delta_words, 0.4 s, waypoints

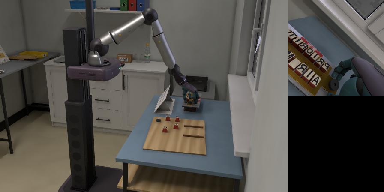R 301 671 1769, -1 100 -1, 99 0 -11, 36, tips 15 21 124, 24 72 125, 7 72 125, -10 41 65, -21 39 59. Base. Camera 750, 0 34 94, 100 -1 0

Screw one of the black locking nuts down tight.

R near 1 tipaway 1 ccw 30 open 1t499499500i500500500m500501500r500500500l500500499 B500500500
